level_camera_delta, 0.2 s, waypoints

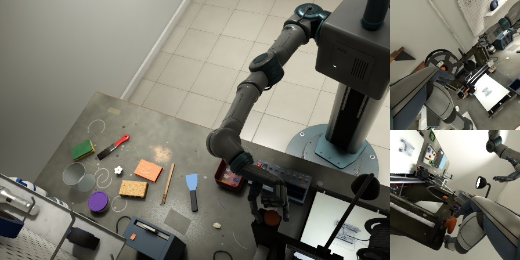R 17 840 219, 0 25 -97, 100 -5 -1, 26, tips 15 16 122, 15 78 123, 6 36 87, -9 31 78, -18 32 70. L 368 697 342, 0 100 0, 54 0 84, 93, tips 15 10 122, 21 -103 119, 4 -105 123, -13 -106 119, -28 -102 98. Camera 2063, -18 85 49, 98 21 0

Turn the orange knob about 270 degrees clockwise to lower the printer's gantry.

R498500500501500500501t499500500i500500500m500500500r500500499l501500500 L499500500
